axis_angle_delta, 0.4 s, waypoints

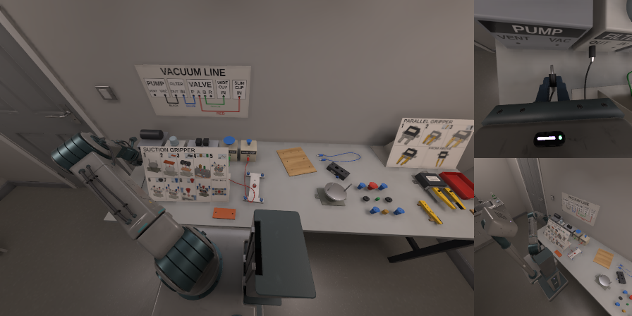R 481 -511 61, -18 -40 -90, -97 -6 22, 13. Base. Head -87 48. Camera -73 72 789, 3 -66 -75, -100 -5 0

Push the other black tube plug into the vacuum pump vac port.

position: -1.4 -3.4 -1.3; rotation: -0.03 0.64 -0.77 3.9; gripper: 0.0
base: 0.0 0.0 0.0
head: 0.8 -0.2
